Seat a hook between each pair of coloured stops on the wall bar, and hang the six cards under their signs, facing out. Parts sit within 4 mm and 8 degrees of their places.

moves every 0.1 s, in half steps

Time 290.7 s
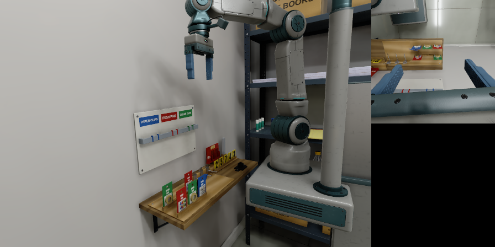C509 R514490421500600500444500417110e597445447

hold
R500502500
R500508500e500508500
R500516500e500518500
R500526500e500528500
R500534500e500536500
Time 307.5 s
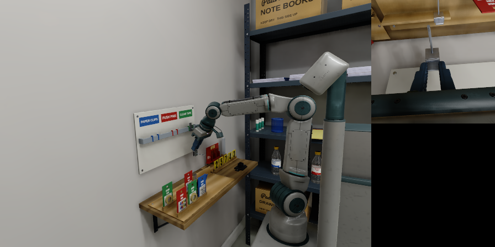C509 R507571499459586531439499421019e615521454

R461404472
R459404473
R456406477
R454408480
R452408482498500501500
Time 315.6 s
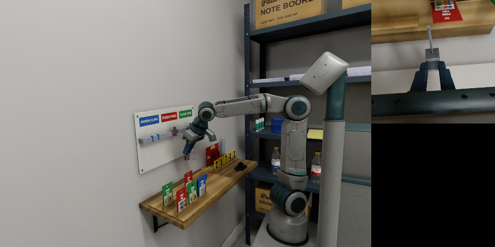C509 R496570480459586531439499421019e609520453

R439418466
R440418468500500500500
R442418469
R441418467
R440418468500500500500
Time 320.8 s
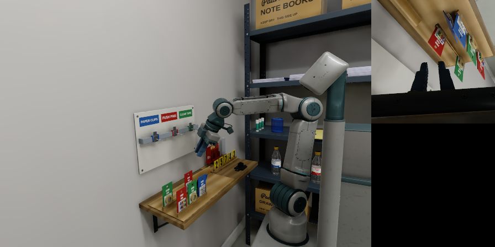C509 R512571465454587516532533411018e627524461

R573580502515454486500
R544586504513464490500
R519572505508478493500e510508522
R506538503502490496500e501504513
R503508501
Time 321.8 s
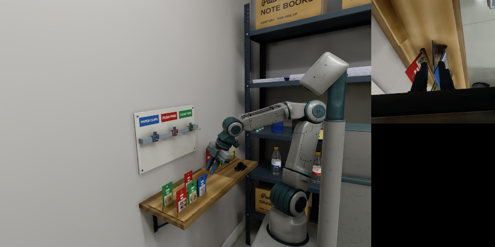C509 R522592465457589511558537427018e634527467

R483534503
R489520502
hold
hold
R501498502500500500482
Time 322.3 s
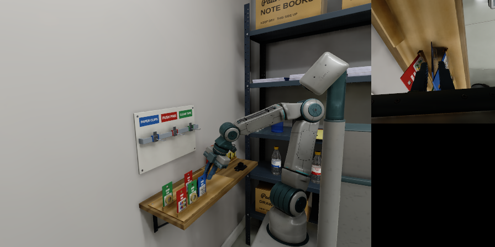C509 R519597465457590511558537428018e631526466

hold
hold
hold
hold
hold
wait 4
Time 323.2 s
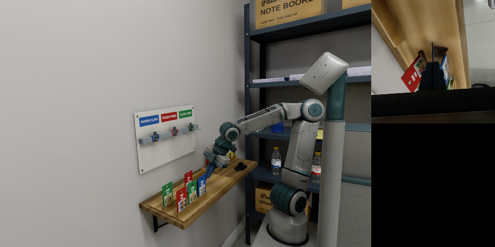C509 R519597466457590511558537428001e631526466

R502480499
R498458497
R480432489496496498500
R458416480493490492500
R444410475491486489500
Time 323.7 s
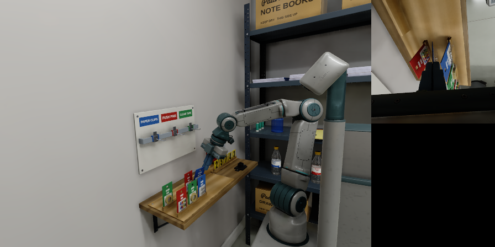C509 R516584464459591508561534429001e627525466

R437410474490484490500
R431412477490484490500
R426414480490486490500
R422416485491486492500
R419420492491486492500
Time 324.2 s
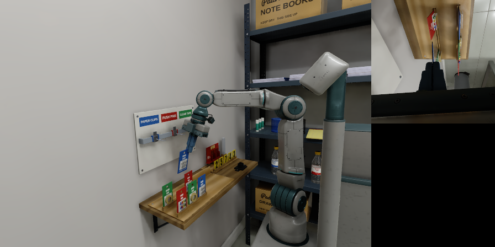C509 R498562458467594495573521435001e604521456

R420430505492488493500
R424444516494492494500
R450468517496496498500
hold
hold
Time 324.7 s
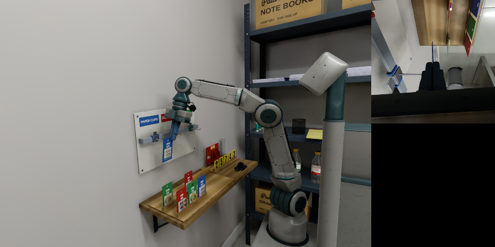C509 R483550460472595488578515439001e579523444

hold
hold
hold
R491500508
R479502515
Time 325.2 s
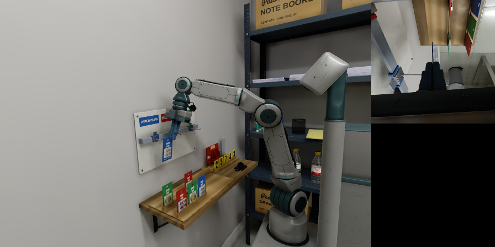C509 R482550461472595488578516439001e579523444

R472506519
R473508521499500503500e465510492
R472506523
R468502525
R469502527
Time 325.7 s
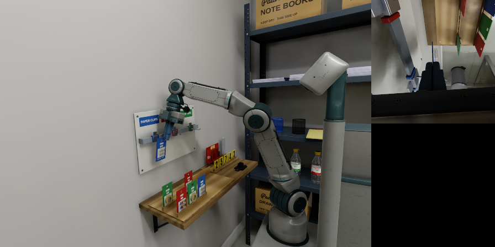C509 R474551467471595488577516439001e569527443

R475502524
R486502513
hold
R500500500
hold
R500500500500500500510
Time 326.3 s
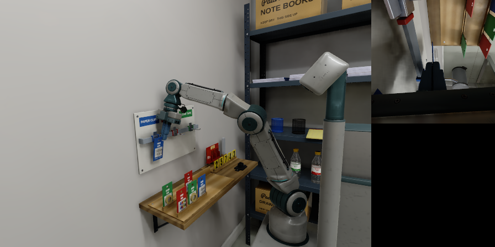C509 R472551469471595488577516439001e564529444

R500500500500500500509
hold
hold
R500496500
R508474502
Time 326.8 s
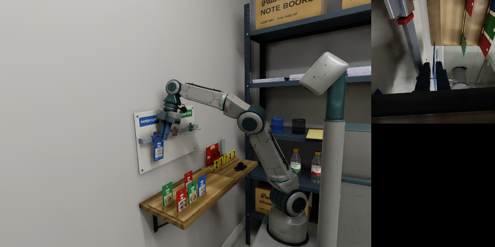C509 R472551469471595488577516439010e564529444

R519454501500504500536
R542468480497524502500
R560502456494546506533
R569538444492560507500
R564562447491568508500
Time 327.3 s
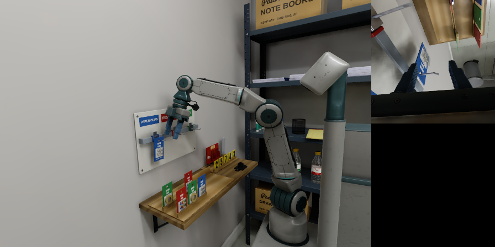C509 R483548462465593493558516420054e583522445

R555578447491570508500
R557580446492570509500e600496569
R555584447492572509500
R556584449492572509500
R556584449489572509500
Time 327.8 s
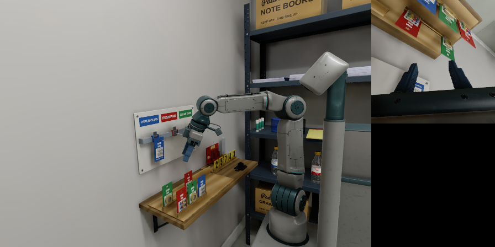C509 R497569448459590510499511401054e608521459

R554584450489572509500
R550590455489570509500
R541598462491566508500
R518602480491552505500
R500594496493536504500
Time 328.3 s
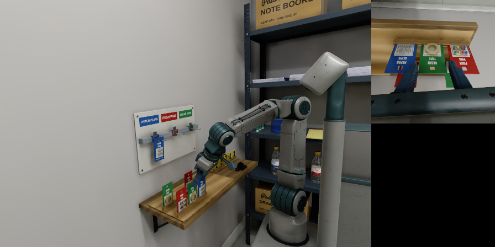C509 R508593438462589526445501416054e610521455

R495560503497518502500
R498524501498506501500
R500502500
hold
hold
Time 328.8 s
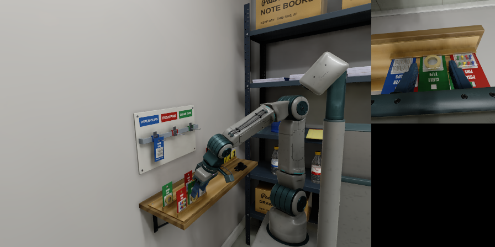C509 R508601439464589527439499421054e607520453

hold
R495516507497500495500
R491534512495500491500
R487542514
R490534510
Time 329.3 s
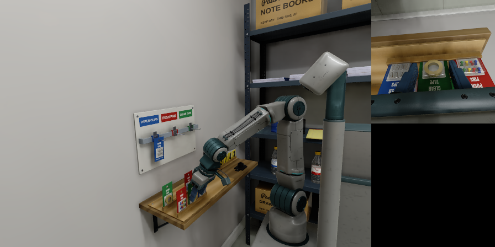C509 R506607441467591525439500421054e603520451

R492518507
R497508502
R500500500
R502500499500500500485
hold
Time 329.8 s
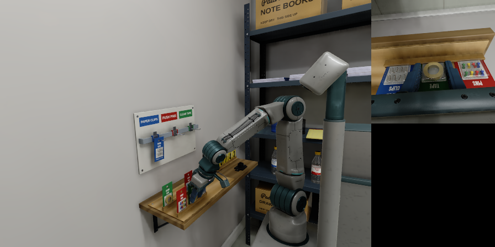C509 R505609441467591525439500421041e602520450

R500500500
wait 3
R500480500
R506458499
R534448494
R567454491e566506545
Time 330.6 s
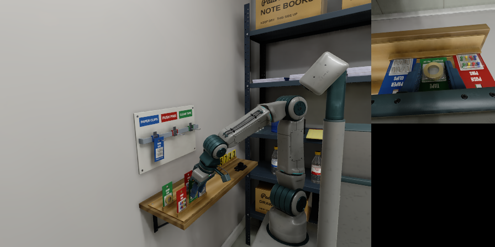C509 R507602441467591525439500421041e606520453

R589456497e581512559
R589456513501500502500
R573452543
R556448569501502502500
R540444585501502502500
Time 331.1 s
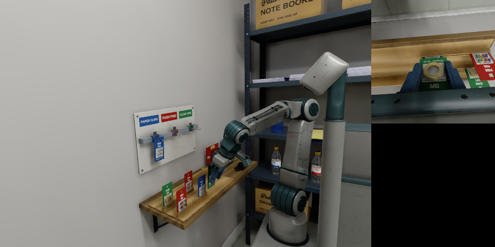C509 R527590448466590526439499421041e627525467

R533444589e558528540
R530446591503500501500e552528537
R530448591503500501500e546526531
R525446592504502502500e541524523
R518448594e530520520
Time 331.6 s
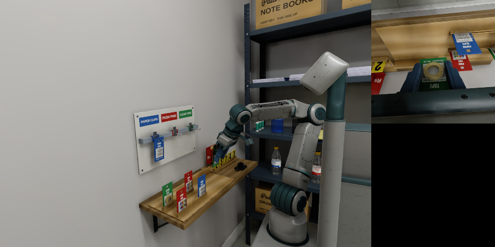C509 R534576471464589527439499421041e640532475

R501454597e511510515
R485460597501500502500e492498509
R465466595e474488506
R454472592e457482502
R443476584503500501500e445478497
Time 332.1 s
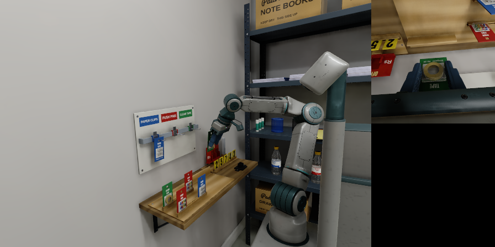C509 R529567495463589527439499421041e637532478

R443480573e442478496
R461486544
hold
R500498500
R500500500501502502500
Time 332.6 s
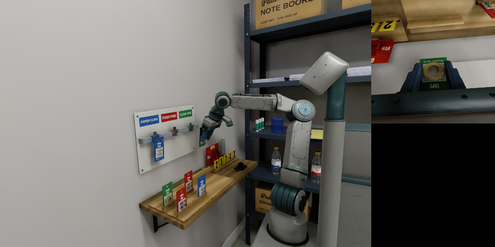C509 R521564505463589528439499421041e629528478

hold
hold
R490500503497498495500
R481502511495498491500
R474504515495498491500
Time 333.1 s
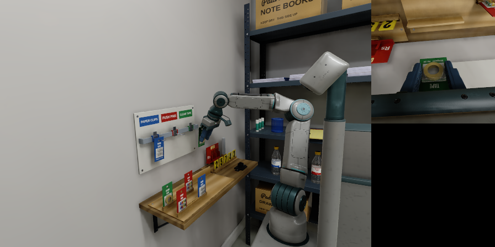C509 R519564506465590526439500421041e625527477

R476506519
R472504523
R468502525e465494495
R467502524e466494497
R474502520
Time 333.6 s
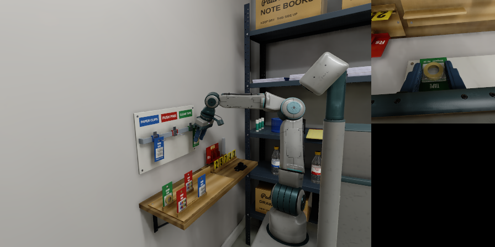C509 R512565512467591525439500421041e616525475

R484500512
hold
hold
hold
R500500500500500500513
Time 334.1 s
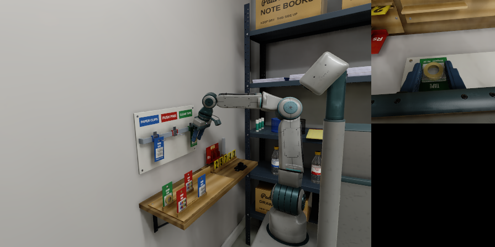C509 R510565513467591526439500421041e613524474

hold
hold
hold
R509498495
R520492483
R530494464
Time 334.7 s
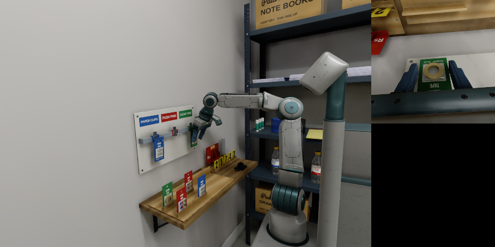C509 R511564512467591525439500421054e615525475

R528506437
R523520417499500498500e536508502
R514532409e526506501
R508542407496500498500e517502497
R506546406e509500492
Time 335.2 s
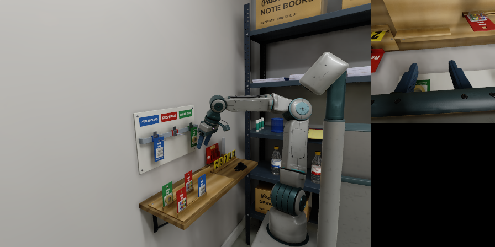C509 R517570492468591525439500421054e624526474

R506548406e505498493
R505550409499500498500e499498491
R503552410496500498500e494496490
R504556412e489496488
R505558414e485492486
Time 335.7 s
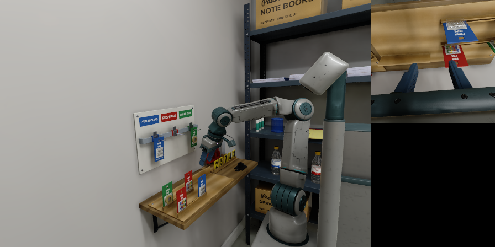C509 R518583469469592523439499421054e623525472

R506560415499500498500e481492483
R500566428
R491574452497500499500
R490562476497500499500
R495532491
